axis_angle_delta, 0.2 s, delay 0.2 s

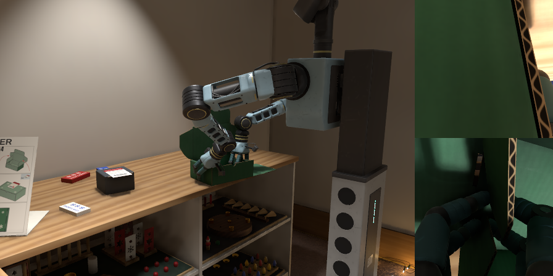R 467 -90 776, 0 12 -99, -4 99 12, 0, tips 18 1 127, 19 15 130, -19 7 126, -19 -10 127. L 519 116 791, 67 -1 -74, 10 99 7, 7, tips 18 10 131, 19 -13 130, -19 -14 130, -19 10 132. Base. Camera -527 1220 1230, 66 -73 -18, -74 -67 0

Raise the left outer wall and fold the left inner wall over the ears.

right position: 0.2 0.0 -0.4; rotation: -0.38 0.86 0.34 0.4; thumb: 0.0 0.6 -0.4; index: 0.0 -1.0 -0.4; middle: 0.0 -0.8 -0.4; ring: 0.0 0.7 -0.2
left position: 0.2 0.1 -0.4; rotation: -0.51 -0.80 -0.30 1.9; gripper: 1.5; thumb: 0.0 0.5 0.0; index: 0.0 -0.5 0.0; middle: 0.0 -0.5 0.0; ring: 0.0 0.5 0.0
base: 0.0 0.0 0.0
